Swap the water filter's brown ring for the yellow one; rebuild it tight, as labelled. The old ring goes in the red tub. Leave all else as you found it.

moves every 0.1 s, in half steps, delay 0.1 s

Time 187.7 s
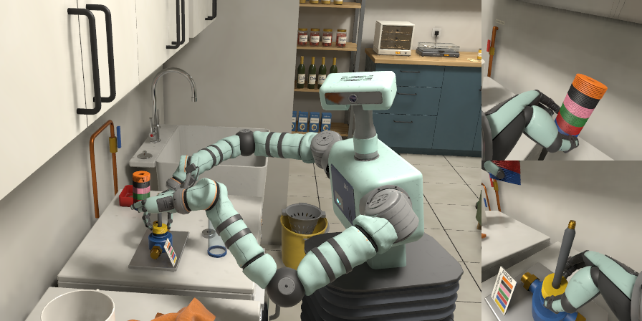C521 R441686599508585447401500486038t512512605i520562605m505563605e506647685 L436650562441541570576500565025t511487605i513437605m505462552e529675510

Rt500499500i500501500m500501500 Lt504481497i502518496
Rt500499500i500501500m500501500
Rt500498500i500502500m500502500
Rt500498500i500503500m500503500
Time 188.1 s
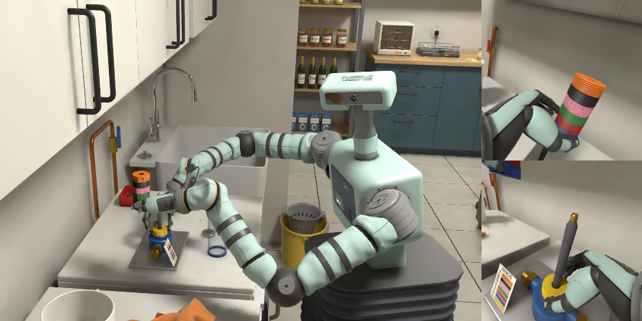C521 R441687599508585447401500486041t512510605i520563605m505564605e506647685 L436650562441541570576500565025t512487605i512437605m505462552e529675510

Rt500495500i500507500m500507500
Rt500493500i500510500m500509500
Rt500495500
Rt500498500m500504500
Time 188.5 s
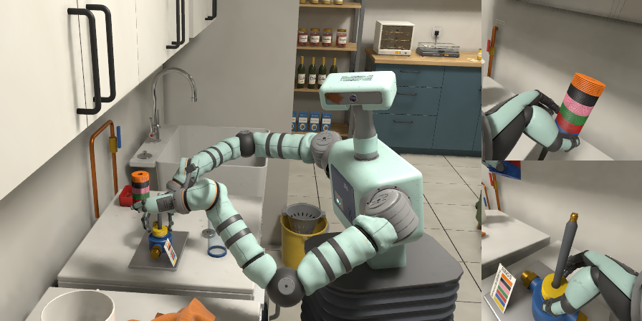C521 R441687599508585447401500486052t512506605i520570605m505570605e506647685 L436650562441541570576500565025t513487605i512437605m505462552e529675510

R504496502
R501494507
R499492517e501490507
R499486534
